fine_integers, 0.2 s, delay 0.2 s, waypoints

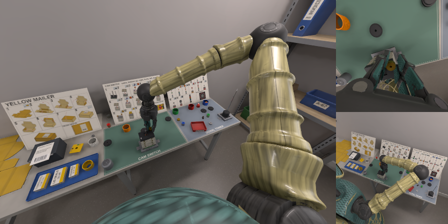R 577 -96 132, -1 1 -100, -53 -85 -1, 23. Base. Camera 129 -31 638, 70 -27 -66, -36 -93 0
57688,-9569,13250,-30144,8552,146,2257,0,0,0

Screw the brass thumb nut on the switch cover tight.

57100,-9985,13250,-23982,20295,98,1856,-2,1,-2
